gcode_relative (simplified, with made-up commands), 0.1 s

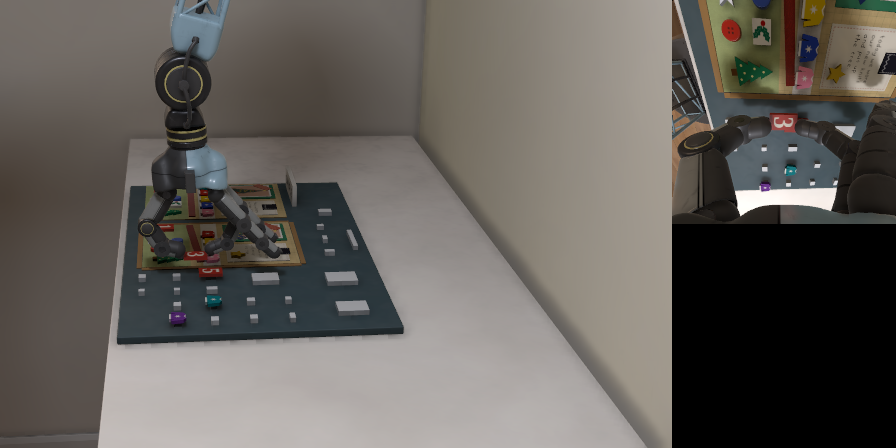R 486 70 897, 6 0 -100, 99 -13 6, 28, tips 0 -28 158, 30 118 163, 0 24 160, -30 118 163. Camera 248 -1532 1542, 26 90 -34, 96 -27 3

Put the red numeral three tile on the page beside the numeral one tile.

G91 G1 X-3.7 Y23.7 Z0.2 A0.0 B0.0 C0.0 S26.2
